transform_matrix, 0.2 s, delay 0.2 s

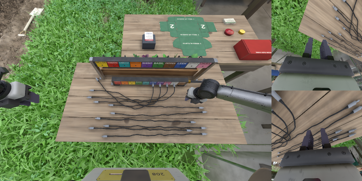R 393 -349 132, 0 0 -100, -41 -91 0, 25. L 330 450 333, 0 0 -100, 34 -94 0, 25. Base. Head 0 69. Camera 216 0 739, 36 0 -93, 0 -100 0
right matrix: 0.913 -0.407 0.005 0.393 -0.407 -0.913 0.000 -0.349 0.004 -0.002 -1.000 0.132; gripper: 0.025
left matrix: 0.940 0.342 -0.001 0.330 0.342 -0.940 -0.003 0.450 -0.002 0.003 -1.000 0.333; gripper: 0.025
base: 0.000 0.000 0.000
head: 0.001 1.200

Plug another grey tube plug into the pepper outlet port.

right matrix: 0.740 -0.673 0.000 0.353 -0.673 -0.740 0.000 -0.395 0.000 0.000 -1.000 0.153
left matrix: 0.940 0.342 -0.001 0.330 0.342 -0.940 -0.002 0.450 -0.002 0.002 -1.000 0.333
head: -0.001 1.199
